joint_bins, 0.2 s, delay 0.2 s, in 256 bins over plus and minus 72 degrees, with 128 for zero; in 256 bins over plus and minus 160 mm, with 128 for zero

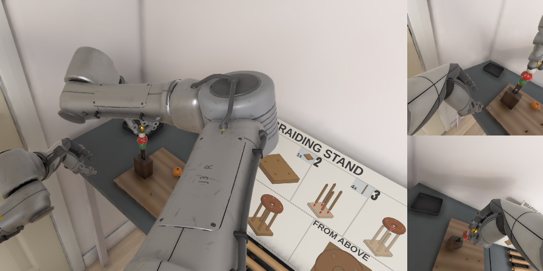R joints 89 19 -92 90 59 -94 128, 676 54 186, 0 -1 -100, 81 -58 0, 8, tips 17 38 134, 26 62 136, 6 63 135, -11 44 66. L joints 4 13 -29 119 -18 -72 94, 585 153 90, 46 -48 -74, -72 -70 0, 15, tips 15 -29 135, 17 -72 135, 7 -47 80, -11 -44 71. Torso joints 783. Base. Camera 128 -263 737, 72 20 -67, 35 -93 10

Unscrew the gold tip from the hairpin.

126 138 125 133 121 157 96 0 128 126 129 128 129 129 128 128 128 128 128 128 128 128 128 127 128 129 128 37 128 128 128 128 128 128 128 128 128 128 128 128 130 128 128 128
